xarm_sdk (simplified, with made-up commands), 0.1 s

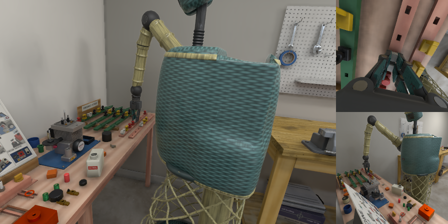R 585 -383 43, 1 -1 -100, -98 -21 -1, 15. Base. Camera -151 749 529, 36 -88 -29, -91 -40 7
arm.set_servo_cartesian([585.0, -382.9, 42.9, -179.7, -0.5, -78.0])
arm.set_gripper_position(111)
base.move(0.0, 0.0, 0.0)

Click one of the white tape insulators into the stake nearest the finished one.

arm.set_servo_cartesian([585.1, -383.1, 44.6, -179.7, -0.6, -78.0])
arm.set_gripper_position(3)
